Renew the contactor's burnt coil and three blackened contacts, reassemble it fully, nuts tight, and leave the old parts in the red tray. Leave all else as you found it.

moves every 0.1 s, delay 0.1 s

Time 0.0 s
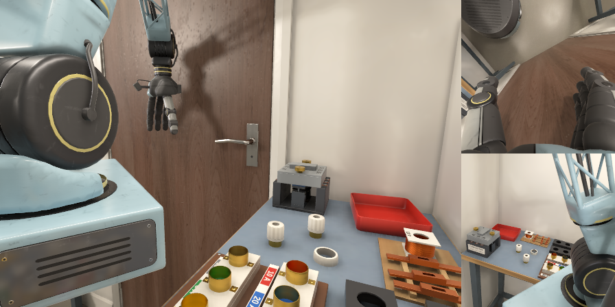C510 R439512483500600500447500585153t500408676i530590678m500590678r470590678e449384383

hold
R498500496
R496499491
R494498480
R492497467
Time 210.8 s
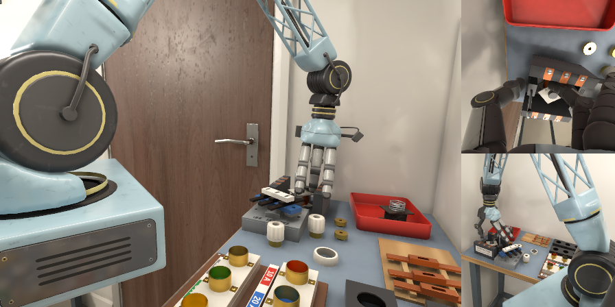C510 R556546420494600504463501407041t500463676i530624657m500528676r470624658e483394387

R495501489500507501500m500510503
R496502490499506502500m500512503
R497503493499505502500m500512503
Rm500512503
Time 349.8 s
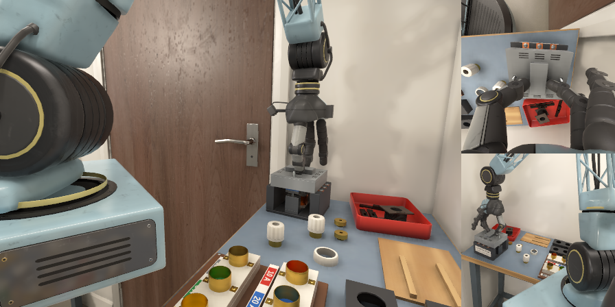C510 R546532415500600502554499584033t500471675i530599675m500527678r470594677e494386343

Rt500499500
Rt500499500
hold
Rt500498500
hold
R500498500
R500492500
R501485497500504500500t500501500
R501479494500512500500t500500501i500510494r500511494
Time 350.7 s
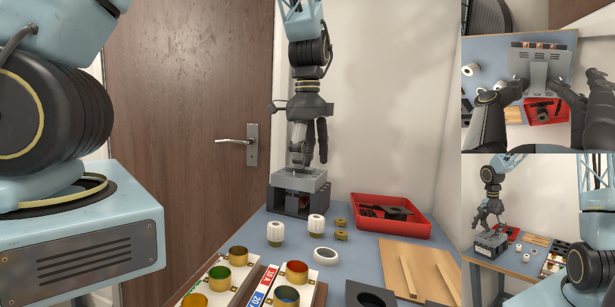C510 R546527414500600502558499582034t500470675i530599675m500527678r470594677e492385342

R502483489500522500500t500498501i500526482r500530480
R503493485500531500500t500504499i500522485m500491498r500526483
R504501482500537500500t500501500i500516488m500499500r500519486
R505503481500539500500t500506499i500503497m500492498r500505496
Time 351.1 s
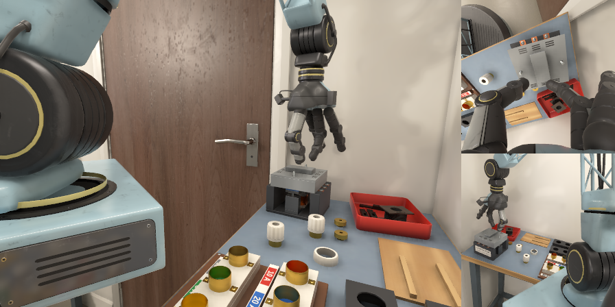C510 R547524408501600502585499552028t500472675i530622660m500523677r470621660e485382342

R504502481500539499500t500499501i500503497m500504501r500504497
R504503481500538499500i500502498
R504503481500538499500
R505503481500538500500
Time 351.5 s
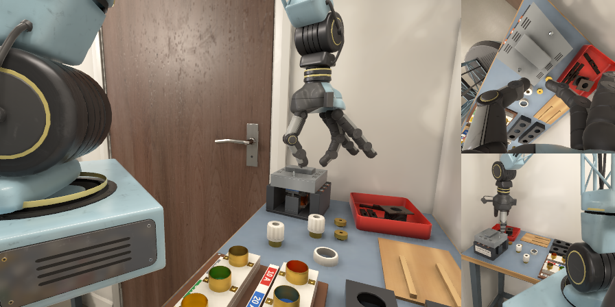C510 R549526400502600501600498497031t500472676i530621660m500526678r470625656e480380343

R504503481500538500500i500504496
R505504481499539500500
R505503481499539499500e498499500
R505503481500538499500i500504496
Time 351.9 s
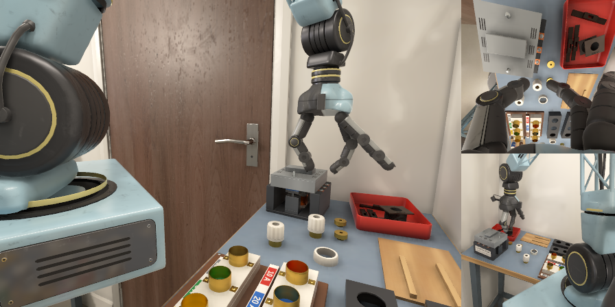C510 R551527391502600499577497437033t500471676i530621660m500527678r470625657e479380344

R504505481500538500500
R504509482500538500500
R505516482499538500500
R504523481499539500500
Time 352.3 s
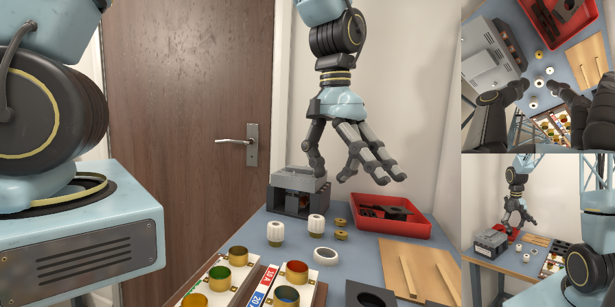C510 R553532383501600498531497405033t500471676i530622660m500527678r470625657e480380345

R504530482499537500500
R504535483499534500500
R504533486500529499500
R503528489500523499500
